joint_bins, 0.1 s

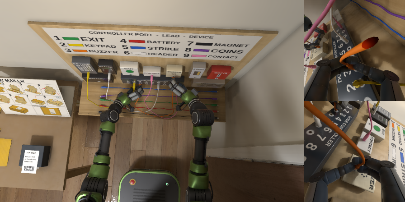R joints 0 14 95 21 -57 -65, 723 -93 260, 70 72 -4, -36 40 84, 0, tips 0 -7 127, 12 3 128, -12 12 132. L joints -2 16 65 44 -28 -97, 724 55 121, 63 -78 4, 50 37 -78, 0, tips 0 6 126, 12 0 128, -12 -13 132. Torso joints 691. Base. Camera 394 -37 1268, 22 3 -98, 5 -100 -2

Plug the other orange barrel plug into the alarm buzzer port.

128 129 126 128 129 128 0 128 128 128 128 127 127 128 128 128 128 130 125 129 129 127 0 128 128 128 128 128 128 128 128 128 128 128 128 128
